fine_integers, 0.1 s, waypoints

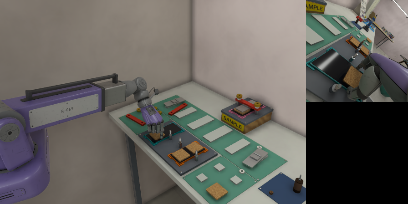R 592 156 31, 0 0 -100, 24 -97 0, 32, tips 15 10 122, 16 82 123, 7 33 75, -8 29 69, -17 31 61. Base. Camera 287 -789 766, 26 83 -50, 94 -34 -7
59231,15622,3149,-31147,-3772,26,3245,1520,995,12204,1552,8190,12313,676,3289,7510,-801,2913,6910,-1676,3054,6072,0,0,0

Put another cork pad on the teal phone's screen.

59232,15611,3157,-31222,-3779,-58,3426,1515,845,12204,1551,8323,12319,671,3288,7499,-879,2914,6866,-1607,3064,6134,0,-18,0
